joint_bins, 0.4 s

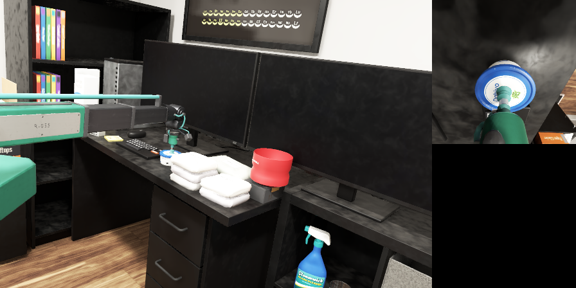R joints -61 87 187 180 0 -87 87, 460 739 40, 0 0 -100, -44 -90 0, 0. Torso joints 516. Camera 611 -698 499, 3 97 -26, 99 1 12

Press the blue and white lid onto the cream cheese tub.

128 130 128 128 128 126 128 0 128
